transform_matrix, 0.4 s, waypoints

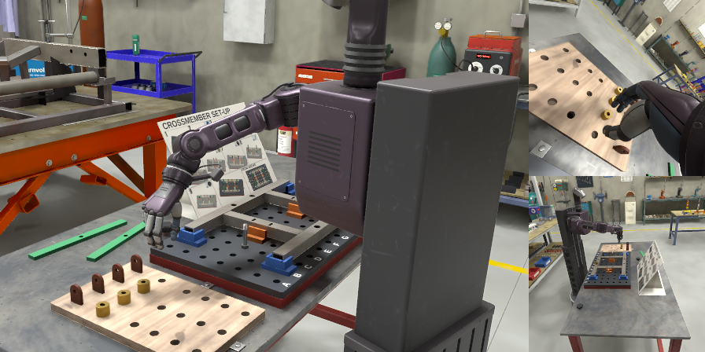R 405 147 103, -1 0 -100, -27 96 0, 33, tips 13 17 104, 20 63 105, 5 62 105, -8 34 56, -18 33 50. Base. Camera -511 719 588, 70 -64 -31, -67 -74 3
matrix: -0.962 -0.273 -0.010 0.405 -0.273 0.962 -0.003 0.147 0.010 0.000 -1.000 0.103; gripper: 0.033; thumb: 0.013 0.017 0.104; index: 0.020 0.063 0.105; middle: 0.005 0.062 0.105; ring: -0.008 0.034 0.056; little: -0.018 0.033 0.050
base: 0.000 0.000 0.000

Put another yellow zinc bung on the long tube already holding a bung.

matrix: -0.962 -0.273 0.006 0.412 -0.273 0.962 0.002 0.200 -0.006 0.000 -1.000 0.057; gripper: 0.034
